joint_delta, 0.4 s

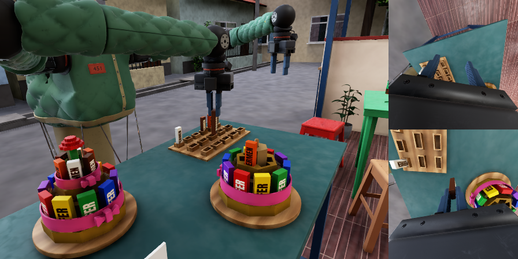R joints 98 30 -97 111 -85 85 -24, 682 5 185, 0 0 -100, 97 24 0, 13. L joints 97 64 -86 104 -85 98 -82, 749 424 267, 0 0 -100, 85 -53 0, 62. Torso joints 624. Base. Camera 1057 -617 391, -56 76 -34, 81 58 -4

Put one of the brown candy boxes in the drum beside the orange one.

R504535510426508523331495 L499501500500499499500500 T501 B500500500
